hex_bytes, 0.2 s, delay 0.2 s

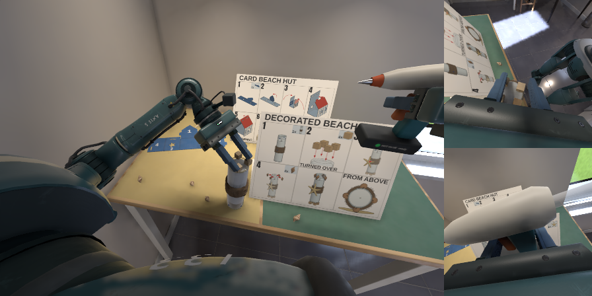R 362 172 307, 17 43 89, 98 0 -19, 55. L 48 332 306, 60 62 -50, -67 6 -74, 42. Base. Camera 565, 0 69 73, 100 0 0

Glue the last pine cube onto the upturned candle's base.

8008008008008008008586487FF7988E0A396BA185800800800
